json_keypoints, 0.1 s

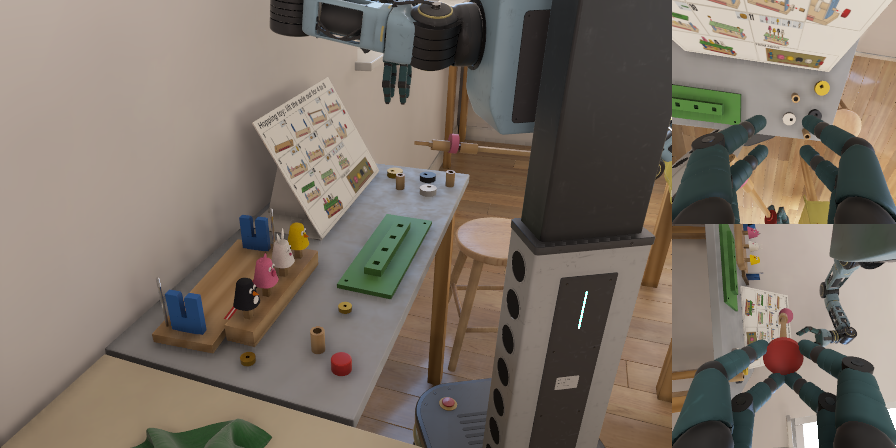R 233 -114 146, 12 98 13, 1 -14 99, 28, tips 19 -23 130, 19 21 130, -19 5 130, -19 -4 131. L 397 221 264, 0 0 -100, 93 -37 0, 36, tips 19 26 131, 19 -26 131, -19 -26 131, -19 26 131. Base. Camera -918 522 631, 88 -9 -47, -12 -99 -3
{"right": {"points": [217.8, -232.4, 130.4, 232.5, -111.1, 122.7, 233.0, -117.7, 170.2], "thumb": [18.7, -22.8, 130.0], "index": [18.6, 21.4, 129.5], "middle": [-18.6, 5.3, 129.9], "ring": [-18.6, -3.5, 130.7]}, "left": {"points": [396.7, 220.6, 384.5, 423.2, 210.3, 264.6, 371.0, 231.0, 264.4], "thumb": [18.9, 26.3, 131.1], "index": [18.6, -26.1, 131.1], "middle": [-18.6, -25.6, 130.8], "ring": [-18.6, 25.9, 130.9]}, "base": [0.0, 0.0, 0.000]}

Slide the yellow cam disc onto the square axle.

{"right": {"points": [217.9, -232.2, 130.2, 232.6, -112.0, 130.4, 233.0, -116.6, 162.9], "thumb": [17.8, 10.2, 114.0], "index": [24.6, -26.6, 90.5], "middle": [-18.6, -37.4, 86.0], "ring": [-18.6, 40.6, 83.6]}, "left": {"points": [396.9, 220.8, 384.3, 423.8, 210.3, 264.5, 371.1, 231.3, 264.2], "thumb": [18.9, 26.2, 131.1], "index": [18.6, -26.9, 131.1], "middle": [-18.6, -25.7, 130.7]}, "base": [7.1, 3.8, -0.091]}
